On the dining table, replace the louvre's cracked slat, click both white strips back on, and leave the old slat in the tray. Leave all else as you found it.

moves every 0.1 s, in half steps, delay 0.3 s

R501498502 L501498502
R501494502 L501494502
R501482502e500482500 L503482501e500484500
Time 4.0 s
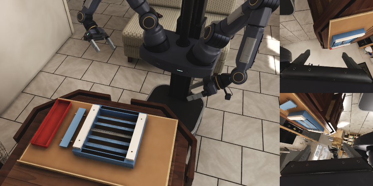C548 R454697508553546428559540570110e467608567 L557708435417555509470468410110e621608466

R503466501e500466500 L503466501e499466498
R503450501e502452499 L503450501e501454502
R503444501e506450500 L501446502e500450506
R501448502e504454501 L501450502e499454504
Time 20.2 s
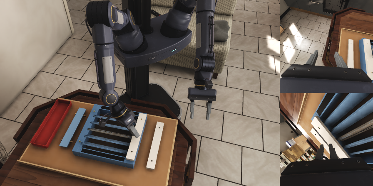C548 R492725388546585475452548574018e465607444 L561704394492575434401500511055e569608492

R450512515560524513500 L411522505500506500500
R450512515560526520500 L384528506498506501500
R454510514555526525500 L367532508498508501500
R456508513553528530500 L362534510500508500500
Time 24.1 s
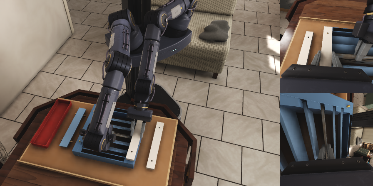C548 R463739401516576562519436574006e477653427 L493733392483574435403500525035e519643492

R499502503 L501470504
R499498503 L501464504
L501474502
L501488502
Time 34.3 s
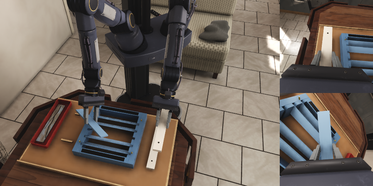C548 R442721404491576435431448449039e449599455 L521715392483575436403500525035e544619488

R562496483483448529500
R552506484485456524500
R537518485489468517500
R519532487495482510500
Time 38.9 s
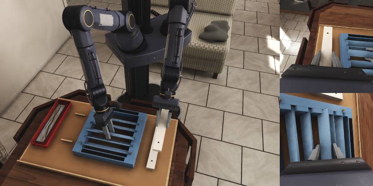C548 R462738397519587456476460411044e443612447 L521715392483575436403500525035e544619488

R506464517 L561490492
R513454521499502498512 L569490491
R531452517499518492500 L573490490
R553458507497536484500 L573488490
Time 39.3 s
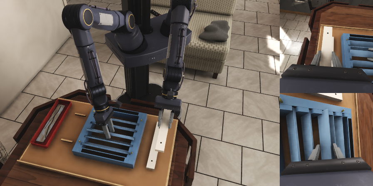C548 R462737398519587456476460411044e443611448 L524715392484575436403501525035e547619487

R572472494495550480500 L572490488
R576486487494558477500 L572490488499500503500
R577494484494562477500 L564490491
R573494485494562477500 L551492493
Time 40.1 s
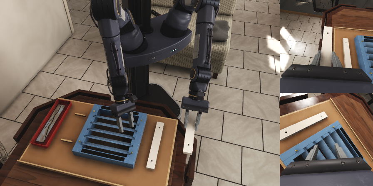C548 R484726397510581443427467440056e472601447 L552711386483574435403500525035e572619486

R576494487493562475500
R574498487494562477500
R571506490495558479500
R564520491495550480500
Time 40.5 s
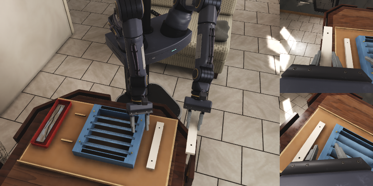C548 R497725394500579439406479473056e493602447 L554711386483574435403500525035e573619486

R541536496497532486500
R517544500499516492500
R501530502 L499498503
R499512503
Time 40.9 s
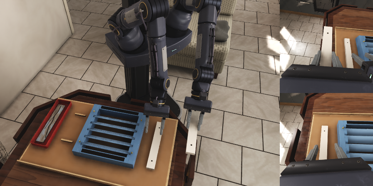C548 R514726391486577438402497519056e515607453 L554711386483574435403500525035e573619486

hold
hold
R496512493
R494526483
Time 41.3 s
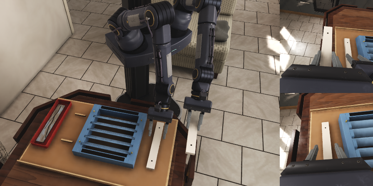C548 R516733391484578439403500526056e518613451 L554711386483574435403500525035e573619486

R493538479
R494538483
R497534491
R499526496500500500460
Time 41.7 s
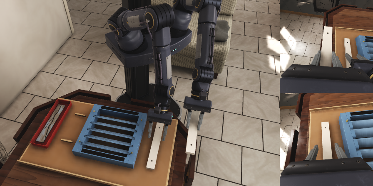C548 R516736389484578439403500526056e518616449 L554711386483574435403500525035e573619486

R500516500500500500460
R499506504500500500460
hold
R501498502
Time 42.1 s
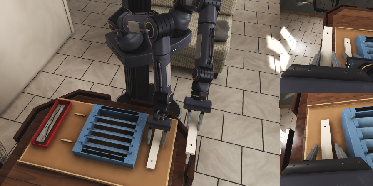C548 R515743386484578439403500526056e518622445 L554711386483574435403500525035e573619486

R501498502498500501460
hold
hold
R499500503500500500500
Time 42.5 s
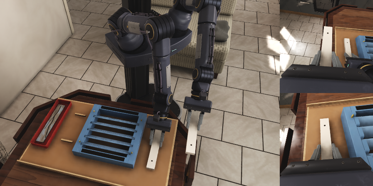C548 R515744386484578439403500526035e518623445 L554711386483574435403500525035e573619486

hold
hold
R501476502
R499446503
R496408501
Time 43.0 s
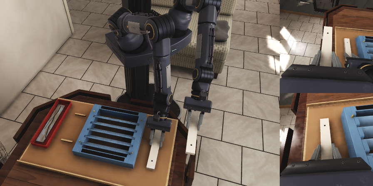C548 R515744386484578439403500526035e518623445 L554711386483574435403500525035e573619486

R485388505
R445404517
R400442530 L497498503
R370472534 L480502505
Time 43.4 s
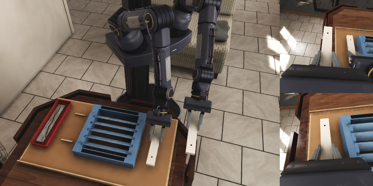C548 R514731386484578439403500526035e517615449 L554711386483574435403500525035e573619486

R367492537 L460504505
R361498539 L431510509
R363498539 L407512511499500498500
R365498538 L389516515
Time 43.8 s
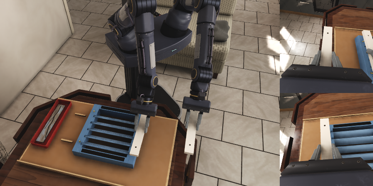C548 R494720392484578439403500526035e501601452 L551711386483574435403499526035e572619486

R361498539 L380516514
R366498540 L382518513
R366500540 L380518514
R379506535 L381516516e386542525
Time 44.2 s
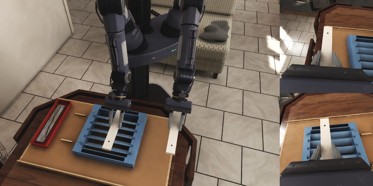C548 R465720399484578439403500526035e474598449 L531714388483574435403500525035e556620485

R396516530 L383518515
R435530520 L399524514
R472540510 L427532510
R495528504 L460538505
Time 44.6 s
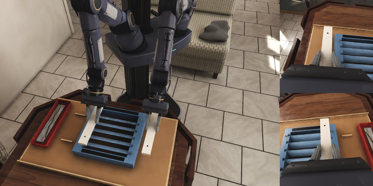C548 R439722406484578439403500526035e452598454 L506719391483574435403500525035e533626489

L482540504
R501498504 L497524503
hold
hold
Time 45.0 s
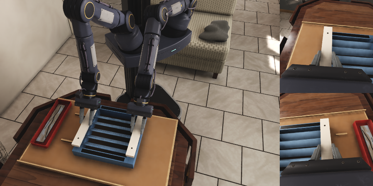C548 R433728408484578439403500526035e445604452 L493726392484575435403501525035e519637493

hold
R501504502 L503504503
R501510504 L503510503
R501512504499500498500 L501514504
R501510502 L501512502
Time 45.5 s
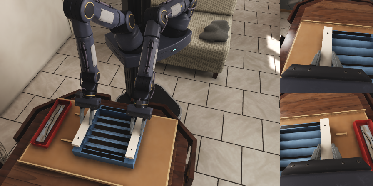C548 R433728408484578439403500526035e445604452 L493728392483574435403500525035e519640492

R501510502 L501512504
R501512502 L501510504
L501504502
L501500502
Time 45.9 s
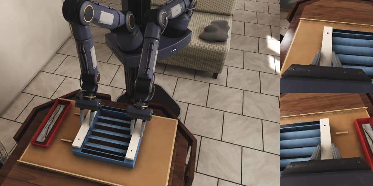C548 R433731408484578439403501526035e444607451 L493731392483574435403500525035e519641492

hold
hold
R501506502 L501504502
R501512502 L501512502
R501516504 L501516504
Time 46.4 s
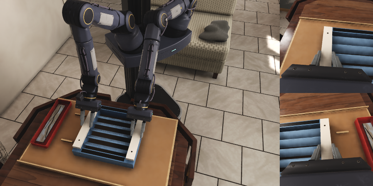C548 R433732408485578439403501526035e443608450 L493733392483574435403500525035e519643492

R501522504 L501522504
R501524504 L501524504
hold
R501516504 L501516504
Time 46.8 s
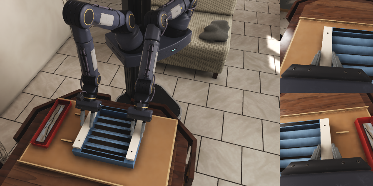C548 R433733408484577439403501526035e443610449 L493733392483574435403500525035e519644491

R501506504 L501508504
R501500504 L501500504
R501494504 L501496504
L501494504
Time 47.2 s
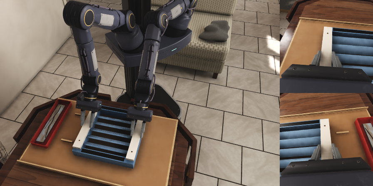C548 R433733408484576437403501526035e443610448 L493733392483573434403500525035e519644491

hold
hold
R501496504 L501496504
R501498504500500500523 L501500504502500499523
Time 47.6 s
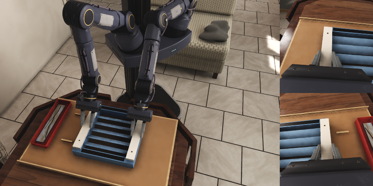C548 R433733408484577439403501526035e443609449 L493733392483574435403500525035e519643492

hold
hold
R501498504502500499500
hold
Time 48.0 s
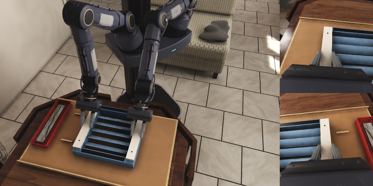C548 R433733408484577439403501526035e443609449 L493733392483574435403500525035e519643492

hold
R501496502 L501496504
R501478508 L503478509
R503454520 L507454519
R502424542 L519424536
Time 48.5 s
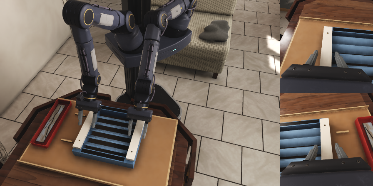C548 R433733408484578439403501526058e443609449 L493733392483575435403500525058e519643492

R501410563 L532410555
R494408582 L545406569
R493420589 L551418575
R493438577 L547438564
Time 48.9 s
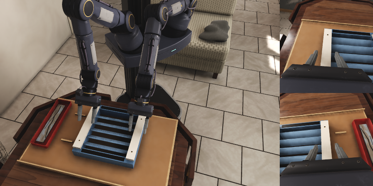C548 R433725412484578439403501526058e444601456 L494725395483575435403500525058e520633494

R495458554 L533458546
R497478528 L517480524
hold
hold
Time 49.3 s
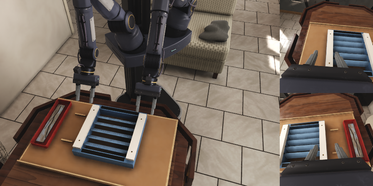C548 R432708428484578439403501526058e445585477 L504708409483574435403500526058e527609501

L503498501
hold
hold
hold
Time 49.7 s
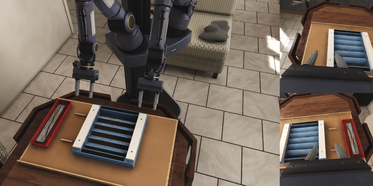C548 R431706432484578439403501526058e446583481 L505706412483575436403500526058e529606503

hold
hold
hold
hold
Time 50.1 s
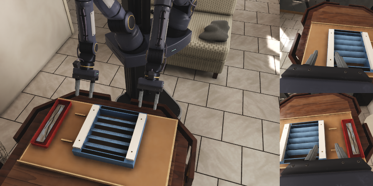C548 R431706432484578439403501526058e446583481 L506706412483575436403500525058e529606503

hold
hold
hold
hold
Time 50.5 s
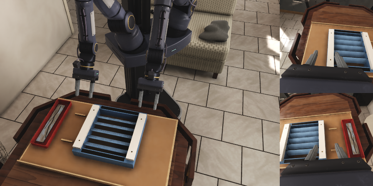C548 R431706432484578439403501526058e446583481 L506706412483575436403500525058e529606503

done
